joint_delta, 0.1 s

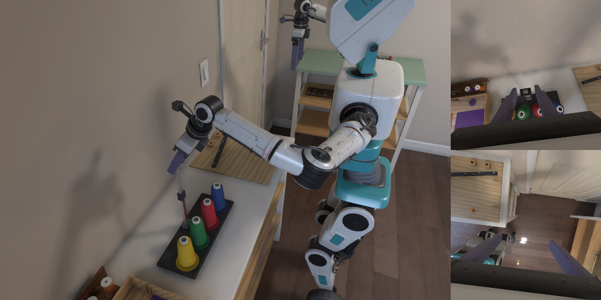R joints 137 68 -105 106 -65 112 -140, 367 -358 348, 0 0 -100, 0 -100 0, 128. L joints 125 74 -107 85 -88 78 10, 551 506 312, 50 0 -87, 1 -100 0, 48. Torso joints 387. Base. Camera 88 1150 947, 33 -73 -60, -92 -39 -3

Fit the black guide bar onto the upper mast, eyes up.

L504496504495502507499500 B500500500
